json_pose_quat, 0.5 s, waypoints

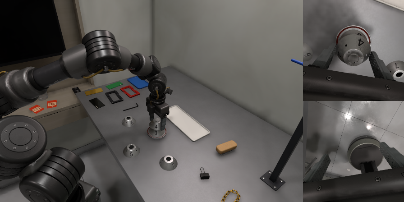R 524 68 184, 0 0 -100, 0 -100 0, 110. L 484 612 67, 0 0 -100, 86 -52 0, 74. Camera 745 -49 674, -33 76 -56, 92 40 0
{"right": {"position": [0.524, 0.068, 0.184], "rotation": [0.000, 1.000, 0.000, 0.000], "gripper": 0.110}, "left": {"position": [0.484, 0.612, 0.067], "rotation": [0.002, 0.871, 0.492, 0.000], "gripper": 0.074}}

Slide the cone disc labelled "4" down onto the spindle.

{"right": {"position": [0.523, 0.068, 0.184]}, "left": {"position": [0.484, 0.613, 0.057], "gripper": 0.071}}
